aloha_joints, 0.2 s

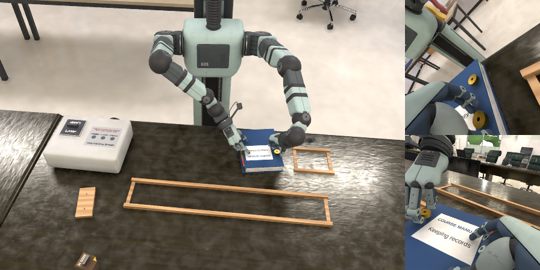R joints 111 3 51 102 15 29 11, 492 142 44, -3 65 -76, 100 7 2, 34, tips 17 9 105, 14 73 106, 5 37 61, -8 34 54. L joints 109 16 7 50 -28 -96 -135, 524 266 52, 1 0 -100, 91 42 1, 35, tips 13 -15 104, 20 -63 105, 5 -63 105, -8 -34 55. Torso joints 592. Base. Camera 1559 -21 1170, -71 -1 -71, -2 100 0
[1.908, 0.282, 0.119, 0.867, -0.493, -1.668, -2.364, 0.44, 0.013, -0.015, 0.104, 0.020, -0.063, 0.105, 0.005, -0.063, 0.105, -0.008, -0.034, 0.055, 1.933, 0.046, 0.894, 1.787, 0.270, 0.513, 0.198, 0.42, 0.017, 0.009, 0.105, 0.014, 0.073, 0.106, 0.005, 0.037, 0.061, -0.008, 0.034, 0.054, 0.592, 0.000, 0.000, 0.000]

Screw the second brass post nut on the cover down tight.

[1.987, 0.421, 0.204, 1.032, -0.346, -1.457, -2.127, 0.44, 0.013, -0.015, 0.104, 0.020, -0.063, 0.105, 0.005, -0.063, 0.105, -0.008, -0.034, 0.055, 1.919, 0.036, 0.888, 1.775, 0.274, 0.499, 0.195, 0.47, 0.012, 0.005, 0.105, 0.012, 0.074, 0.106, 0.005, 0.037, 0.061, -0.008, 0.034, 0.054, 0.591, 0.000, 0.000, 0.000]
